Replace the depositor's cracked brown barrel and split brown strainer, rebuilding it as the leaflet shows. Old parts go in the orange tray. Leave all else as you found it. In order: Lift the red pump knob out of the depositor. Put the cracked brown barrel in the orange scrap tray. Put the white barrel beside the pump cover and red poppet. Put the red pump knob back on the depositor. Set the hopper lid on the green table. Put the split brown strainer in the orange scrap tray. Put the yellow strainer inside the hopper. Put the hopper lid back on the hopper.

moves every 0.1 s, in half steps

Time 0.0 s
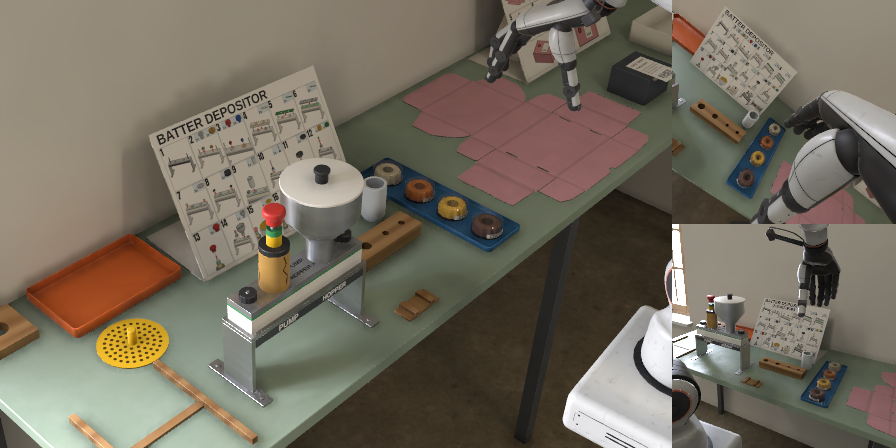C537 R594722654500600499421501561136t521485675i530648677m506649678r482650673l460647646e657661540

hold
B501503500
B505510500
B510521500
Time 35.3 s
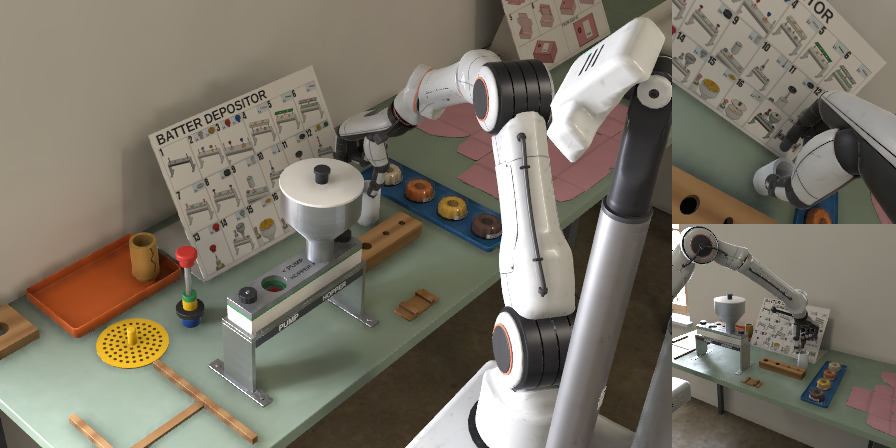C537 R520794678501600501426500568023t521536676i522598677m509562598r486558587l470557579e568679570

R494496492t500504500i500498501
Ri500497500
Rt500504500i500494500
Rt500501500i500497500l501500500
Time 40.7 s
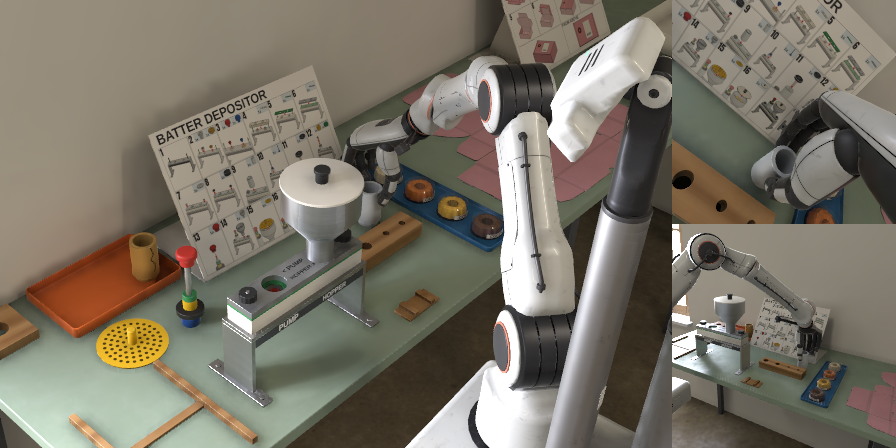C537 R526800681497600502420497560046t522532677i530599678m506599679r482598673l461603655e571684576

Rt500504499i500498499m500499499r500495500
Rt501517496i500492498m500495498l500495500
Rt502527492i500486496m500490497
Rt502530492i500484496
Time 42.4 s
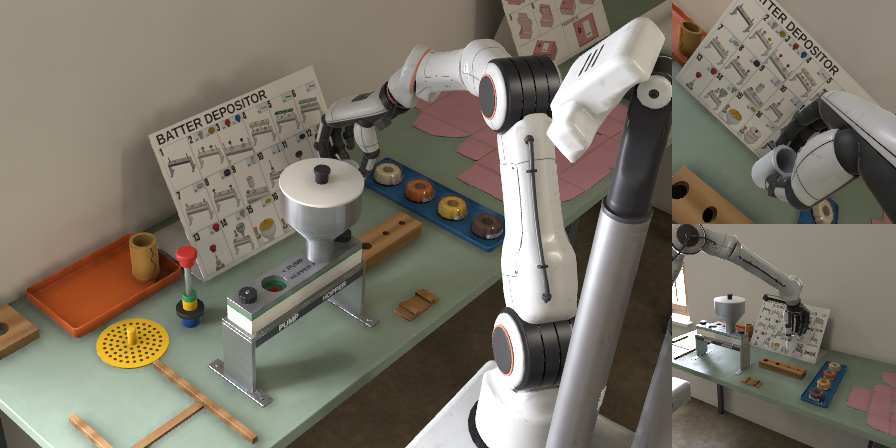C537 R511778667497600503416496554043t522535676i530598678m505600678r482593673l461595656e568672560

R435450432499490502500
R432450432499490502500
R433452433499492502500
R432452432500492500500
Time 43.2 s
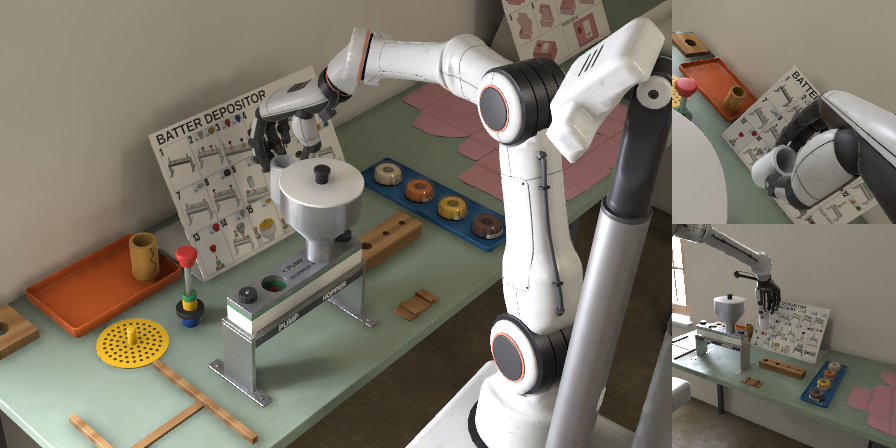C537 R482758638497600503409496542042t522535676i530598678m505600678r482593673l461595656e566664541

R435456429499492502500
R437456426499492502500
R440458423499492502500
R448462417499490502500
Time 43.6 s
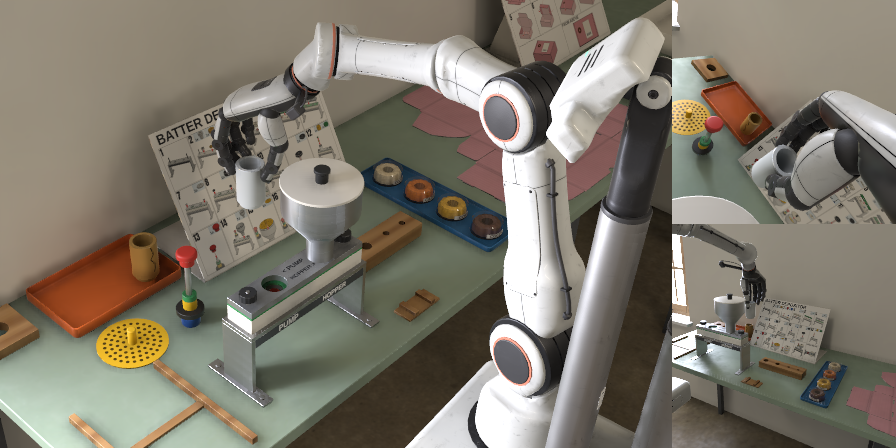C537 R469750624497600503407496538042t522535676i530598678m505600678r482593673l461595656e566663534

R458466412499490502500
R473472404500492503500
R488478399500492503500
R506484396500490500500
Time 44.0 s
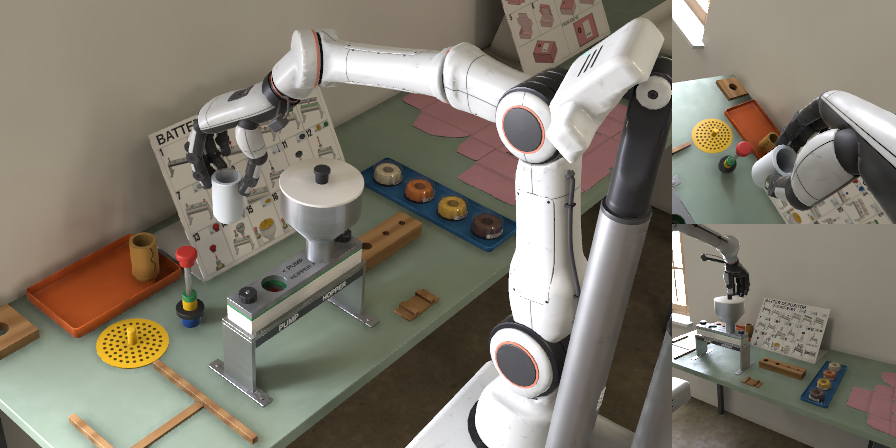C537 R461744605496600503405495532042t522535676i530598678m505600678r482593673l461595656e571661525

R522490399498490499500
R541496405497492500500
R557504417499492502500
R571512435497492500500
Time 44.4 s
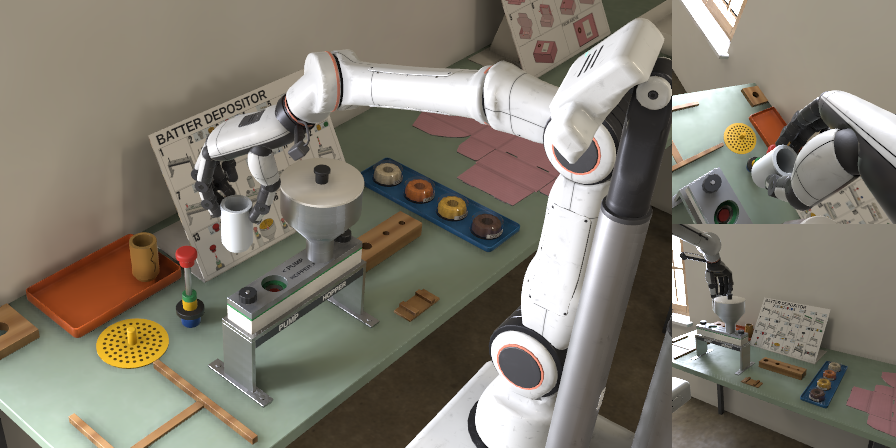C537 R469743581495600504403494525042t522535676i530598678m505600678r482593673l461595656e585660512

R575518460498492499500
R564520479498494499500
R545516491497496497500
R524510500497498497500
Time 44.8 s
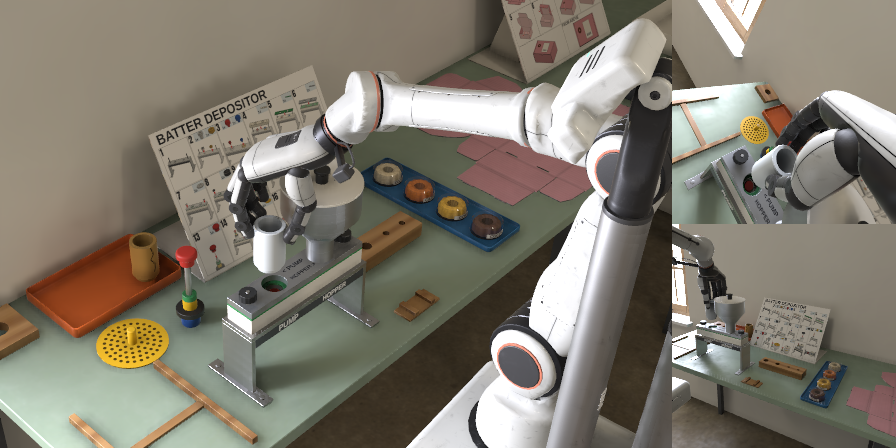C537 R482746575495600503402494521042t522535676i530598678m505600678r482593673l461595656e594662504

hold
hold
hold
Rt501528492i499482495m501488496
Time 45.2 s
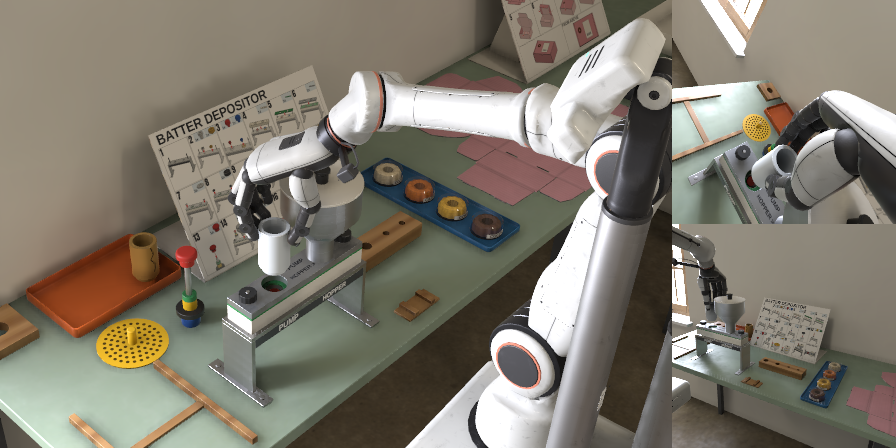C537 R482747575495600502402495520042t522535676i530598678m505600678r482593673l461595656e594662504

hold
R503500503
hold
R503500503
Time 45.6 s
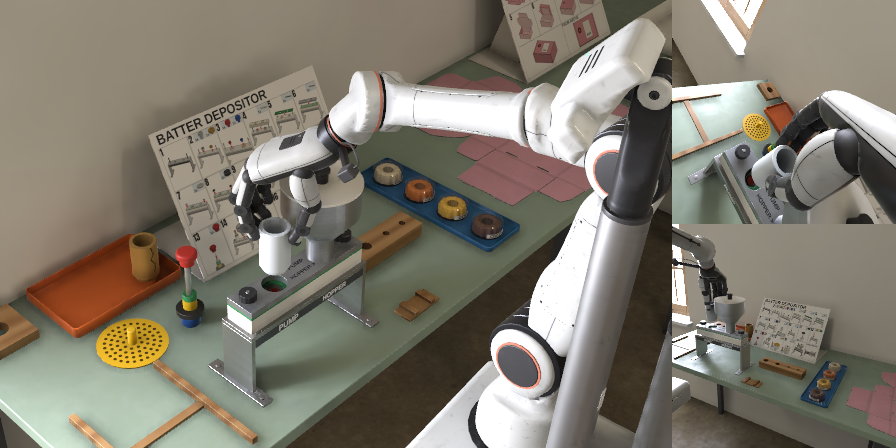C537 R483747575495600502402495520042t521535676i530598678m506599678r482593673l461595656e593662504

hold
hold
R495510496505500494500
R491522492511500491500
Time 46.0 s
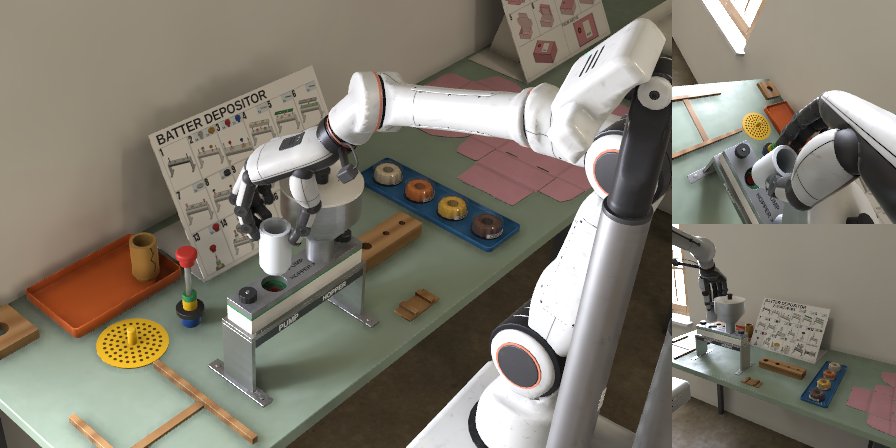C537 R482748575497600504402497520042t521535676i530598678m506599678r482593673l461595656e593661504

R489526491512500489500
R494524492512500489500
R497520495509500492500
R498516496505500497500
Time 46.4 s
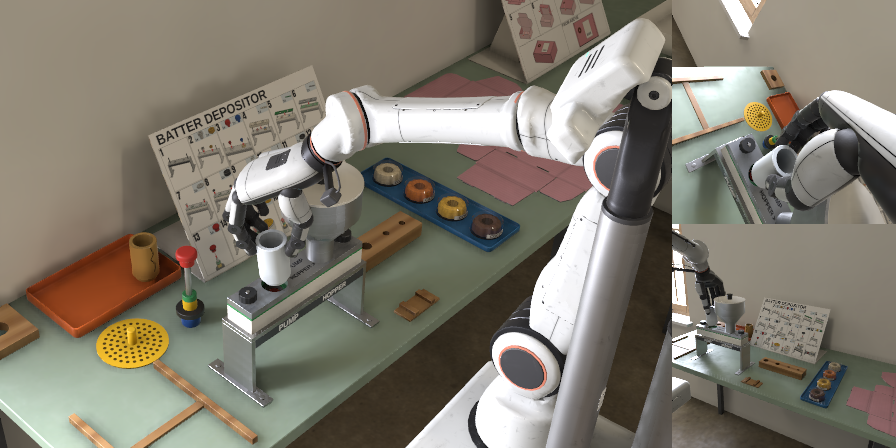C537 R481754574505599512402502520042t521535676i530598678m506599678r482593673l461595656e593661507

R500512500
R500510500
R498506499
R498502496
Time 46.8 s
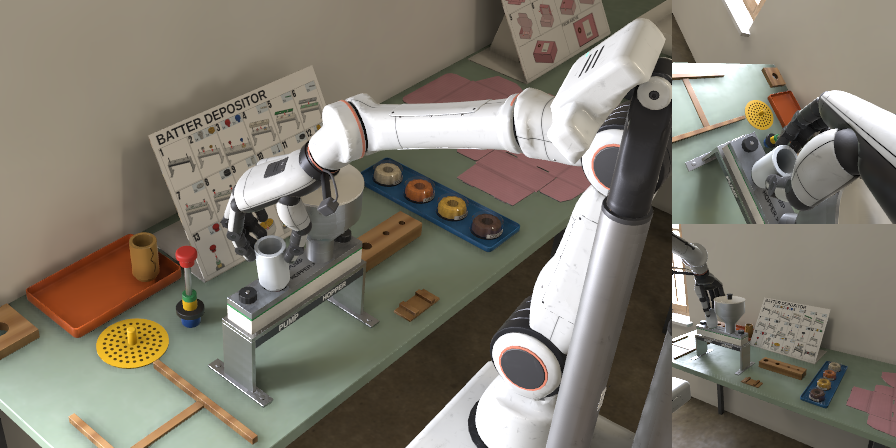C537 R481756574505599513402502520042t521535676i530598678m506599678r482593673l461595656e593661508

R498502496
R500502497499498502500
R503502503495498506500
R508502507491500508500
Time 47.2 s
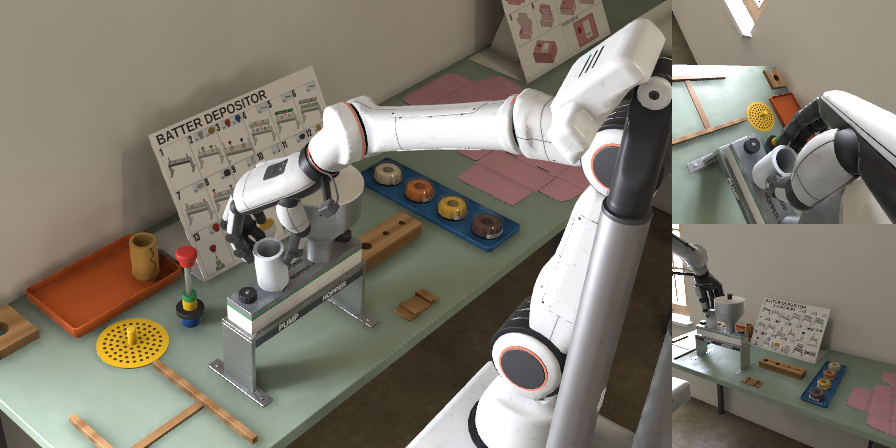C537 R480757573503599511402501519042t521535676i530598678m506599678r482593673l461595656e592661507

R511504509489502509500
R509504511489500509500
R509504511492500509500
R506506508495500506500
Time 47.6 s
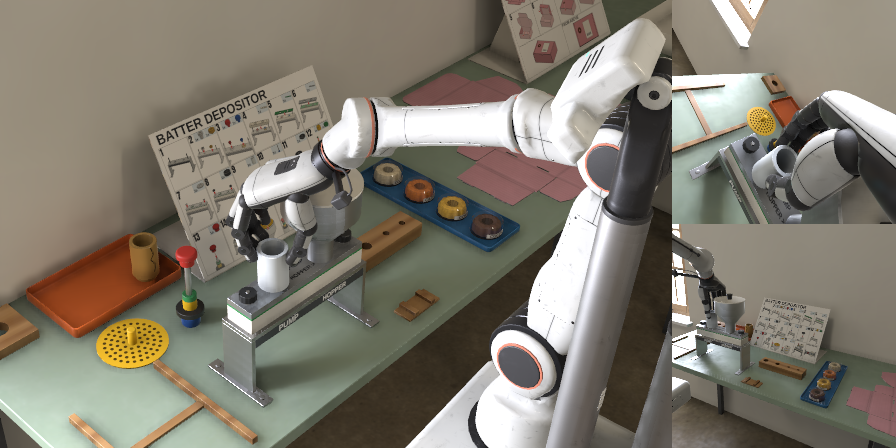C537 R482758575498600505402497520042t521535676i530598678m506599678r482593673l461595656e591661507

R505504504
hold
hold
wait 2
R503502500t501514497i499491498m501494498
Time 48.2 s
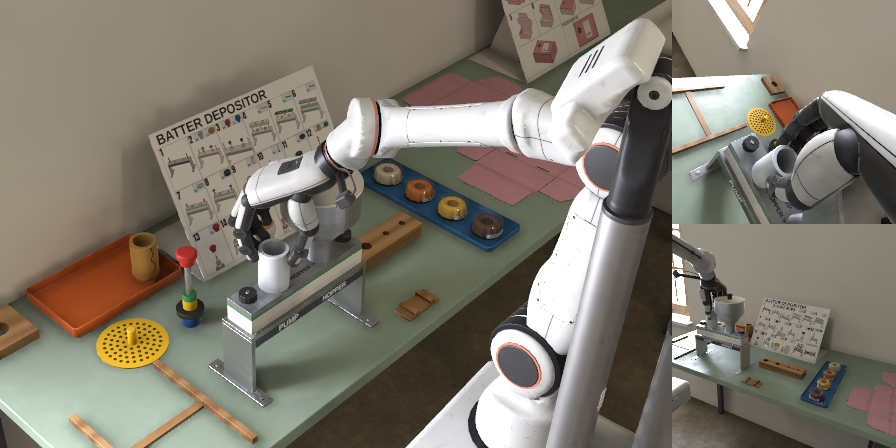C537 R482758576496600503402495520042t521535676i530598678m506599678r482593673l461595656e591661507

R502504501t501500500i500499500m500499500
Rt500499500i500501500m500501500r500501500l500501500
Rt500499500i500502500m500502500r500502500l500502500
Rt500499500i500502500m500502500r500503500l500503500
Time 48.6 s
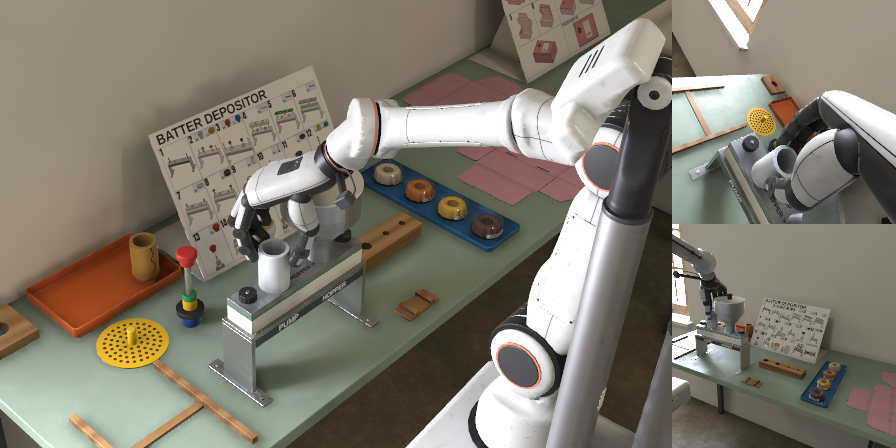C537 R482759576496600503402495520047t521532676i530600678m506601678r482594673l461596656e591661507

R501502498t500498500i500503500m500503500r500504500l500504500
Rt500491500i500508500m500508500r500513500l500512500
Rt500490500i500509500m500508500r500515500l500516500
R502498501t500493500
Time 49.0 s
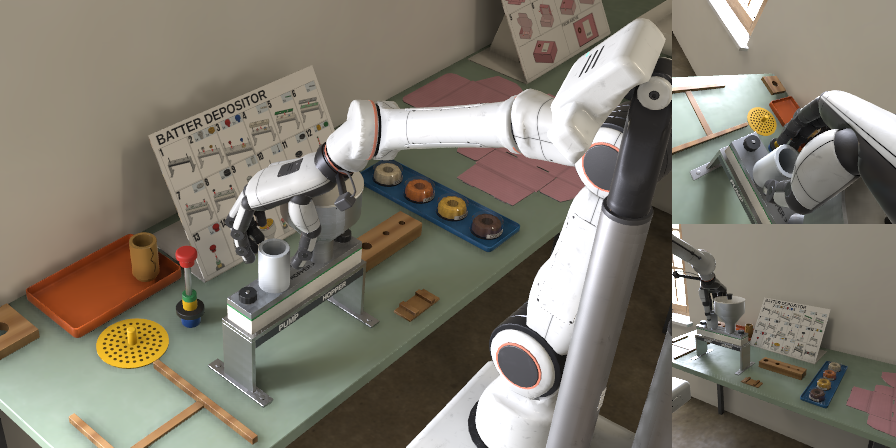C537 R482759575496600503402495520061t521525676i530608678m506609678r482606673l460608656e591661507

hold
R502496501
R502484501
R500468500
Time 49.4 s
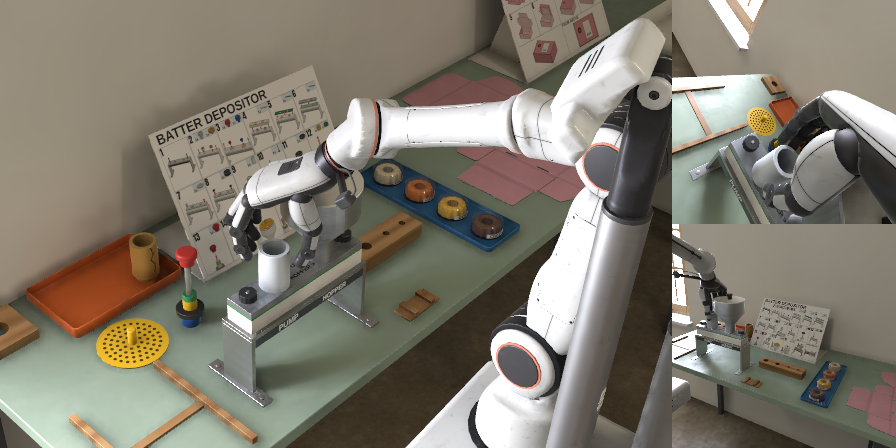C537 R482759576496600503402495520066t521523676i530610678m506610678r482611673l461614656e591661506

R497458497
R490454499t500503500i500497500m500497500r500498500
R472454502498502499500t500506500i500495500m500495500r500495500l500497499
R449460506i500495500m500495500
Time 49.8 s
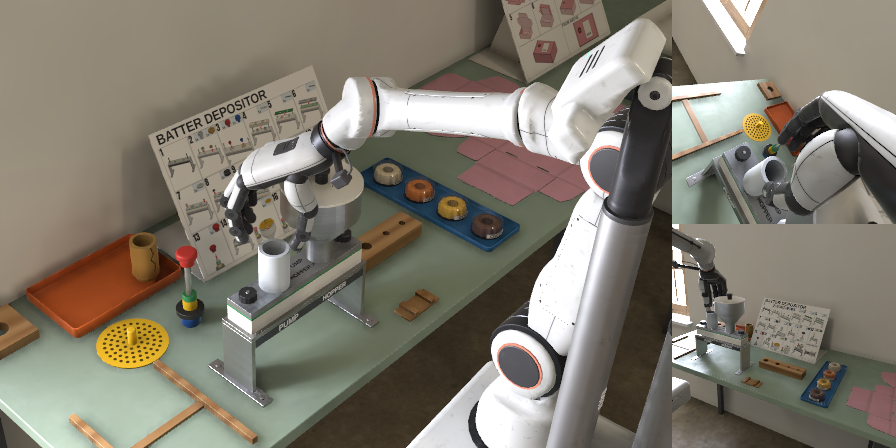C537 R479748576496600503402496521061t521525676i530608678m506608678r482609673l461613655e592661506

R429474520498504499500t500504500i500495500m500495500r500495500l500496500
R419492535498504499500i500498500m500499500l500496500
R419518546498504499500t501511498i500494499m500497499
R425540552498504499500t500499500i500499500m500499500
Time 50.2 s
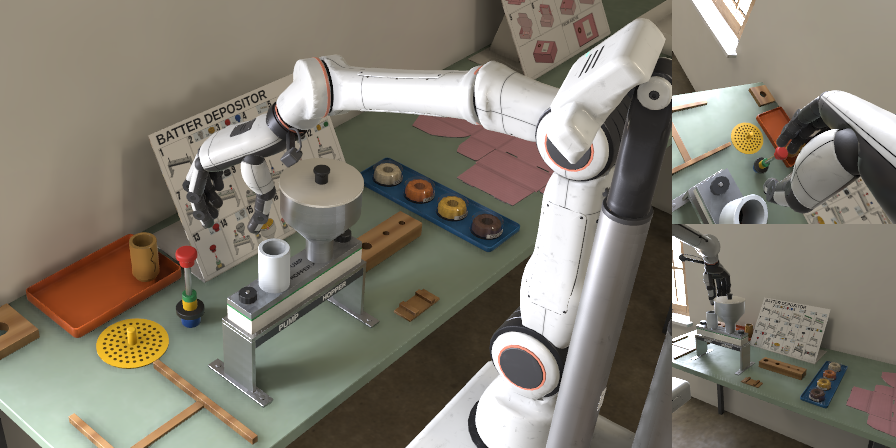C537 R463747582499600501403499523051t521531676i530603678m506604678r482604673l461608655e578660518

R434558554499506502500t501507499i500495499m500497499
R440566553500506503500t500496501i500502500m500501500
R449568549500504503500m500501500
R455562545502504501500
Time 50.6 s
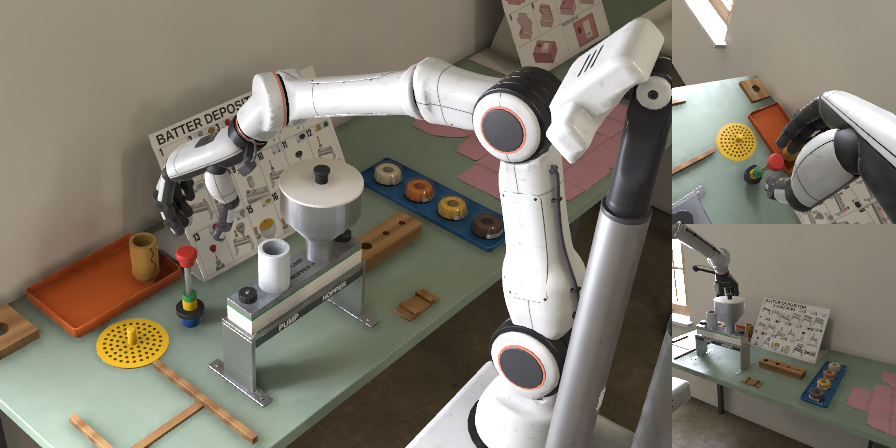C537 R449760593500600500404500526049t522532676i530602678m506603677r482604673l461607655e561663530

R465548536502504501500
R477534523
R491516513
R500504506
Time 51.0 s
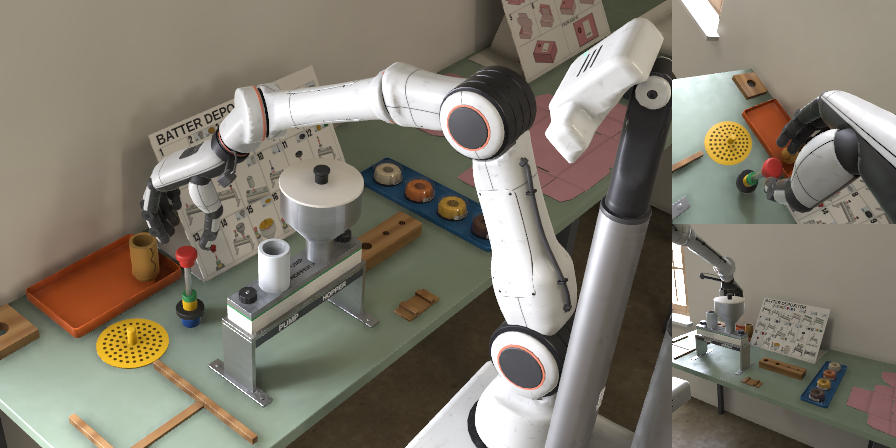C537 R443769598501600500404501528051t522531676i530603678m506603678r482604673l461607655e554666536

hold
hold
R503518500500502500500
R502536501t500502500i500499500m500498500r500497500l500496500
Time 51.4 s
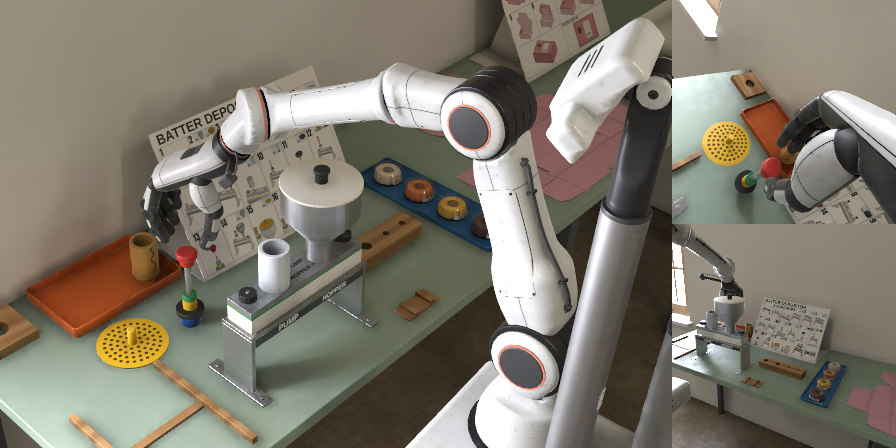C537 R443770599500600500404500529051t522530676i530603678m506603678r482604673l461607655e553666536

R502544501t500508500i500493500m500492500r500492500l500491500
R502536501t500511500i500489500m500488500r500488500l500487500
R503520500t500511500i500489500m500488500r500488500l501488500
R504504498t500501500i500498500m500499500r500496500l501496500
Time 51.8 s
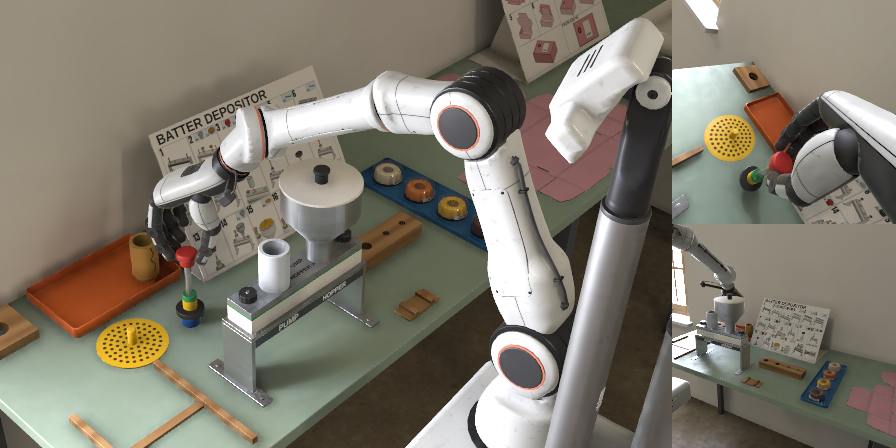C537 R443778599500600500404500529031t522540677i530592678m506593678r482592673l461594655e551668538

Rt500506498i500499499m500500499r500498500l500498500
R503498500t501518495i500493498m500497498
Rt502528491i499487496m500492497
Rt502522493i499488497
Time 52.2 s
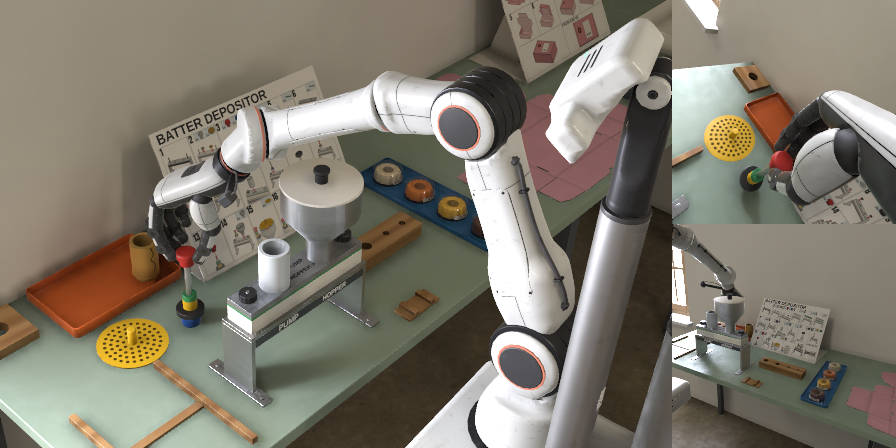C537 R443778599500600500404500529027t522545675i530592677m505594678r482590673l460592655e551668538

Rt501515496i499489498r500498500l500498500
Rm501491498
Ri500489497
Rt501518495i500489497m501491498r500498500l501498500
R503496500
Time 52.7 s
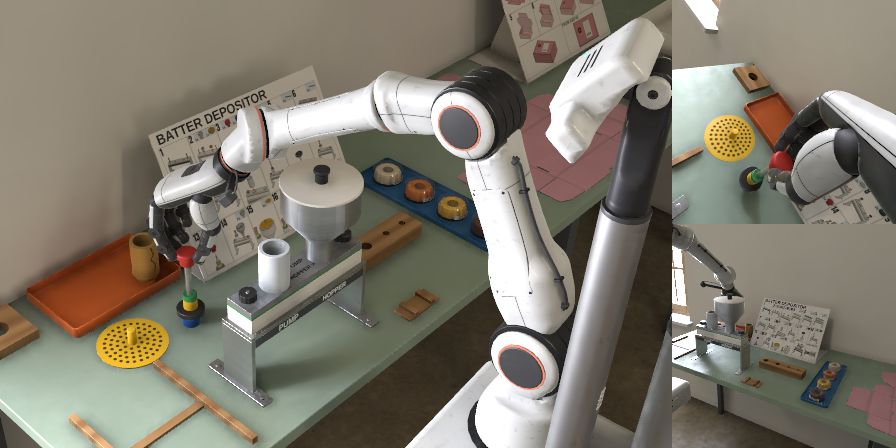C537 R443778599500600500404500529026t522544676i530591678m506593678r482588673l461590655e551668538

R503482500
R504464498
R508442494t501520494i499489497
R515428489t501523493i499487496m500490496
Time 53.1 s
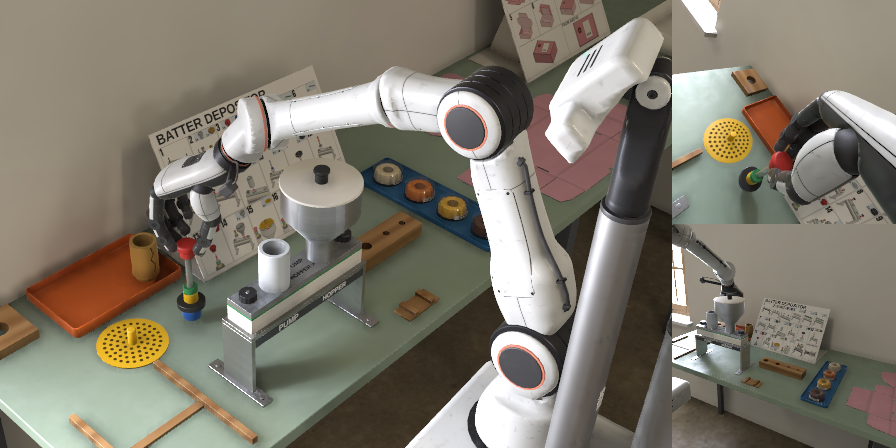C537 R444771598500600500404500529026t522544676i530591678m506593679r482587673l461589655e554666536

R522412484502500501500t502526492i499486496m500489496
R530404481t502527491i499485495
R534402477t502527491i499484495m501487496r500499500l500499500
R535404475
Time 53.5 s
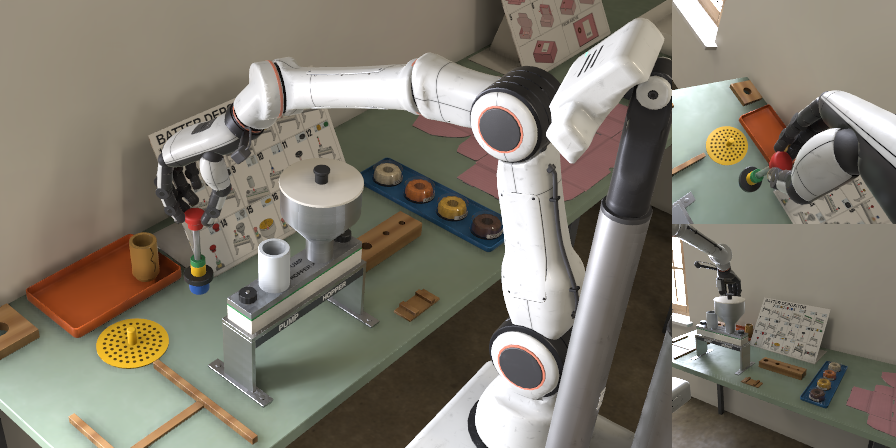C537 R449752595499600501404499529025t522545676i530591678m505593679r482587673l461589655e564662529

R537404474
R538404475
R539402473500500500500
R539406473
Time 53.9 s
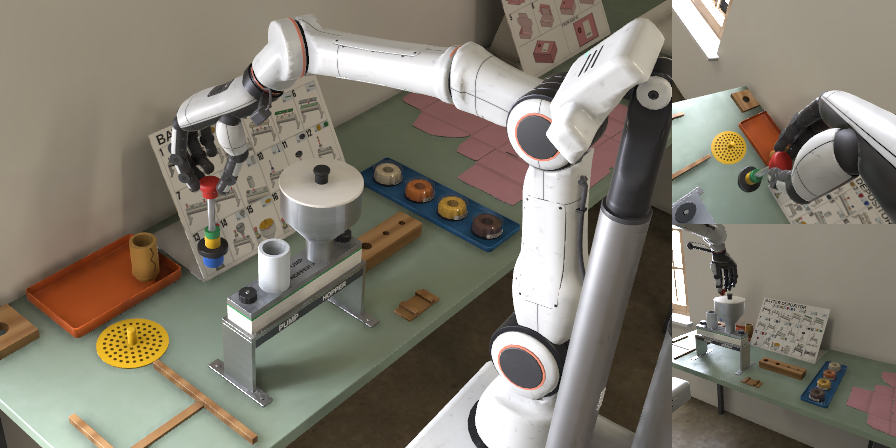C537 R457731589498600501404498529025t522545676i530590678m505593679r482586673l461588655e574660521

R542406470
R545410470
R555422468
R563438465501500498500
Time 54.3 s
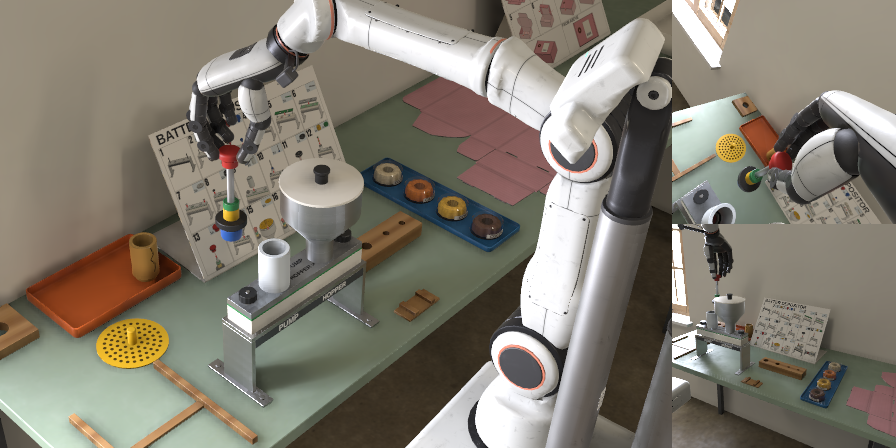C537 R466713583498600502404498529025t522545676i530590678m505593679r482586673l461588655e583660514

R569468464
R567494466
R555512474
R539514483
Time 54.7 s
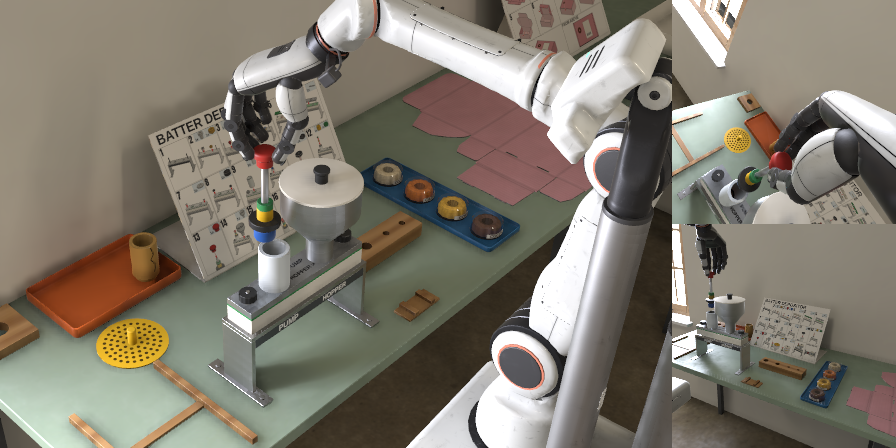C537 R480710576498600503404497529025t522545676i530590678m505593679r482586673l461588655e594662505

R522510493
Rt501527491m501487494
hold
hold
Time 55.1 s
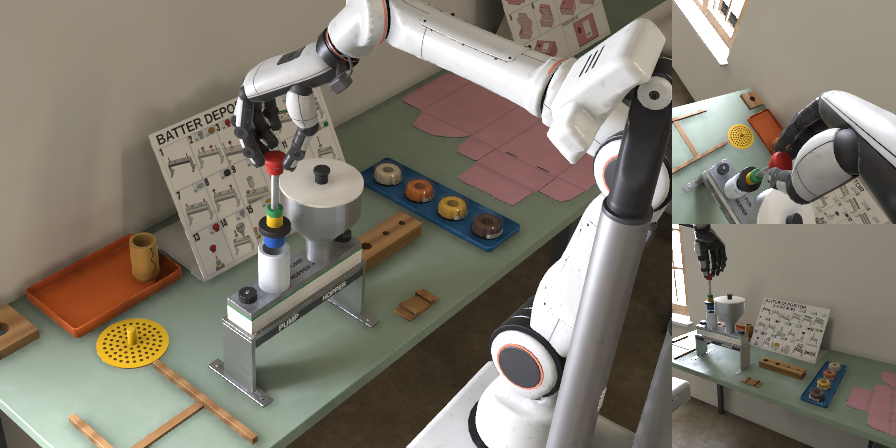C537 R482711575498600502404498529025t522545676i530590678m505592678r482586673l461588655e596662503

hold
hold
hold
hold
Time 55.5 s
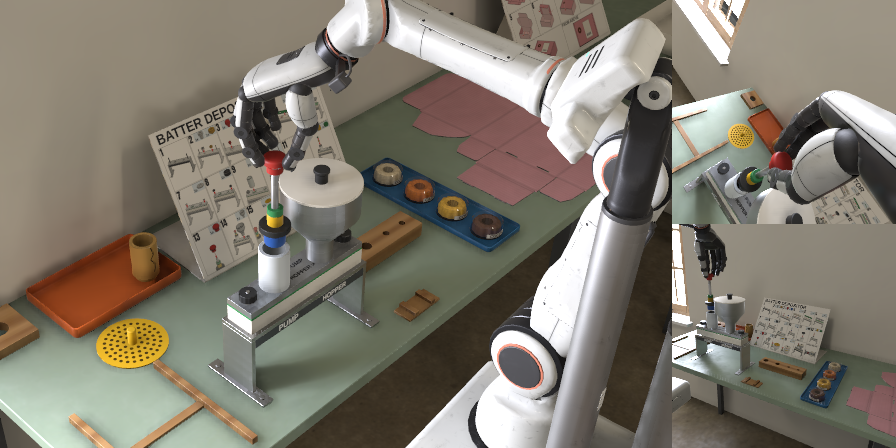C537 R482711575499600502404498529025t522545676i530590678m505592678r482586673l461588655e596662503

R502504501
R500512503
R500514503502500501500
R500510500
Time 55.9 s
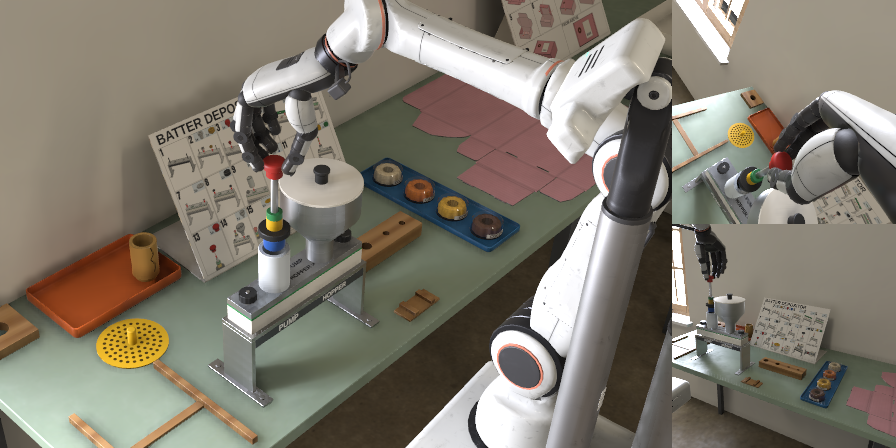C537 R482714575498600503404498529025t522545676i530590678m505592678r482586673l461588655e596662503

R501508498
R501512498
hold
hold
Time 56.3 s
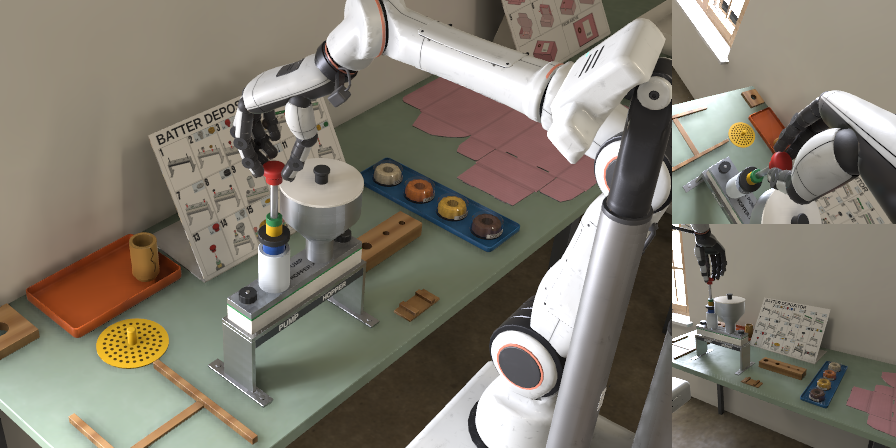C537 R482716575498600503404498529025t522545676i530590678m505592678r482586673l461588655e596662503

hold
R502498501
R502500501
R502514501
R502530501
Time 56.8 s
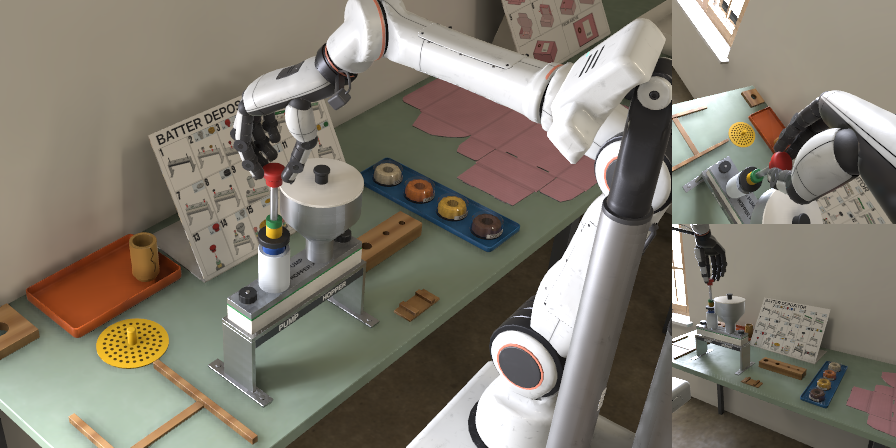C537 R482718575498600503404497529025t522545676i530590678m505592678r482586673l461588655e596662503

R502550501
R500564500
R500568500
R500558500
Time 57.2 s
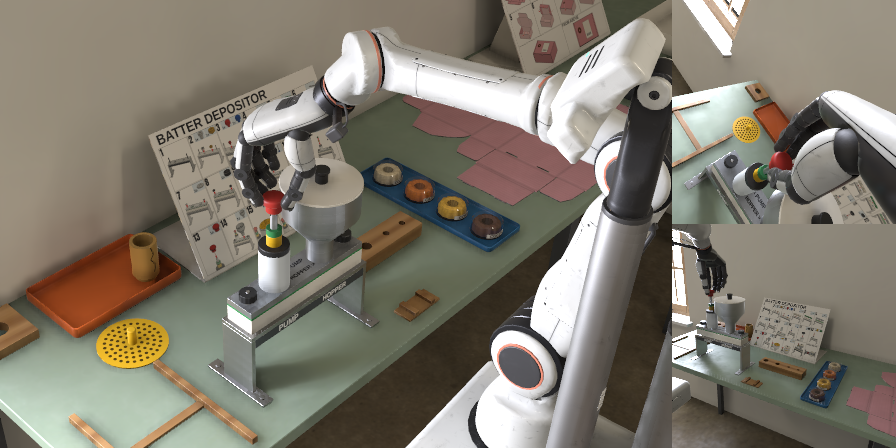C537 R482732575499600503404498529025t522545676i530590678m505592678r482586673l461588655e596662503

R503540500
R503526500
hold
R500502500
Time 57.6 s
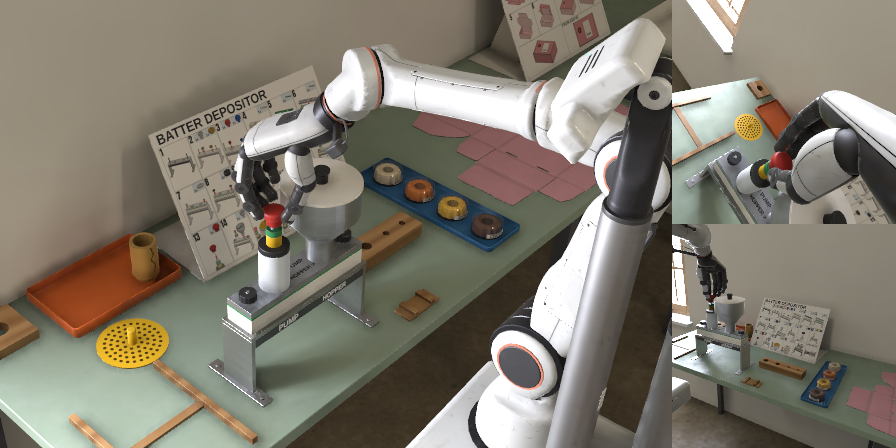C537 R482736575498600503404497529025t522545676i530590678m505592678r482586673l461588655e596662503

hold
Rm501486494
Rt500520494i499488497m501489496
R502502501t500507498i500496499m500496499
R502504501t500499500i500501500m500501500r500501500
Rt500499500i500501500m500501500r500502500l500502500
Rt500499500i500502500m500502500r500503500l500503500
Rt500498500i500502500m500502500r500503500l500504500
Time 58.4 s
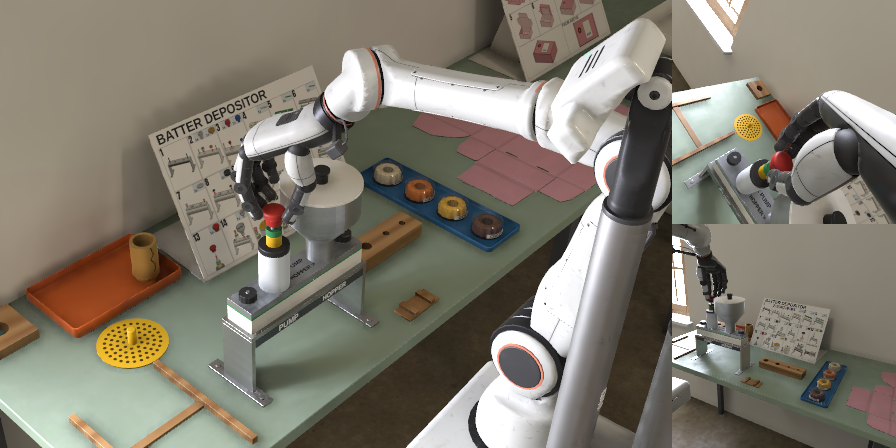C537 R482737575498600503404497529029t522542676i530592678m505594679r482587673l461589655e596662503

Rt500494500i500506500m500505500r500507500l500507500
Rt500486500i500512500m501511499r500513500l500514500
Rt500489500i500509500m501509499r500513500l500514500
Rm501504499r500509500
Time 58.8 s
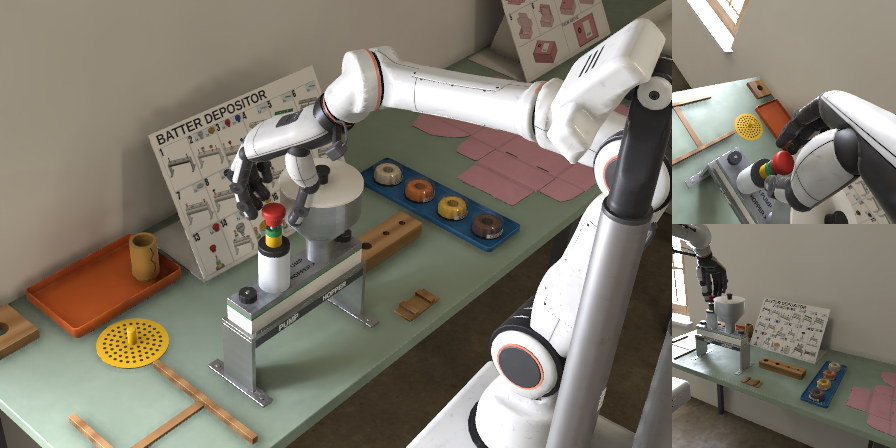C537 R482737575498600503404497529051t522531676i530603678m506604678r482600673l461603655e596662503

Rt500499500i499500500m500499500
R503496500
R503482500
R502466501t500503500i500498500m500498500r500497500l500497500
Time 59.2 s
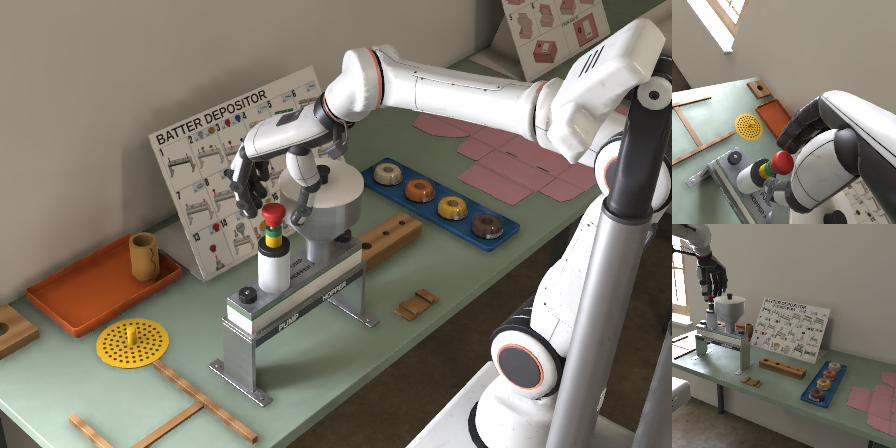C537 R482736575498600503404497529052t522530676i530603678m506603678r482604673l461607655e596662503

R508456509500504500500t500505500i500495500m500495500r500495500l500495500
R520456520498510499500
R537458540496516499500i500499500m500499500
R552462562497520497500t500512498i500494499m500497499
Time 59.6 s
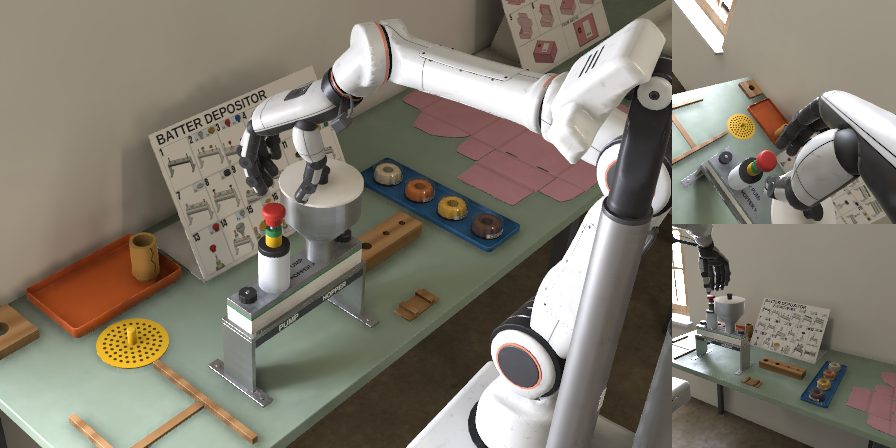C537 R486727580499600502407498536043t522534676i530598678m506599678r482599673l461602655e596662501

R560468571498522499500t499500500i500499500m500499500
R561478570498522499500t500508498i500494499m500496499
R550488555497518497500t500494502i500503501m500501501
R536496537500514497500t500496501
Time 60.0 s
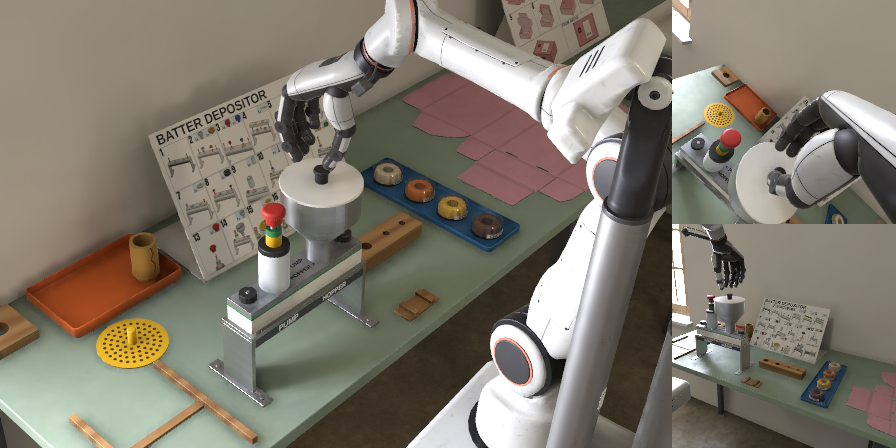C537 R498721594499600499413499550034t522540675i530594677m506597677r482599673l461602655e593662499

R518500519
hold
hold
R501500498
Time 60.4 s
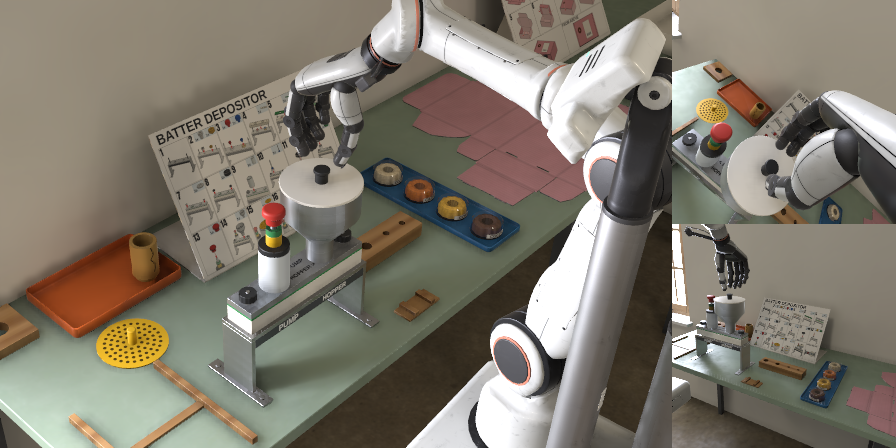C537 R501721596500600500415500552042t521535676i530598678m506598678r482599673l461602655e592662499

R503502500
R500510500498500499500
R500522500
R500534500
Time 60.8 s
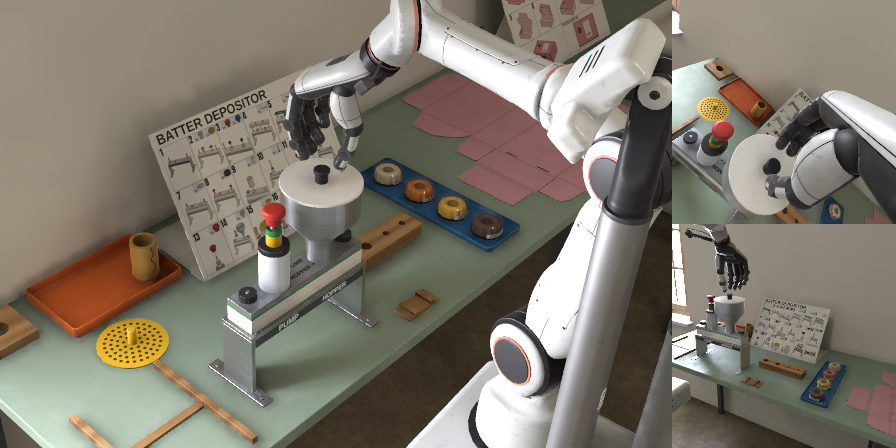C537 R501724596500600499415501552042t521535676i530598678m506598678r482599673l461602655e592662499

R500538500t500503500i500496500m500497500r500497500l500497500
R500536500t500508500i500490500m500491500r500491500l500492500
R500526500t500512500i500487500m500487500r500488500l500488500
Rt500511500i500487499m500487499r500488500l500488500
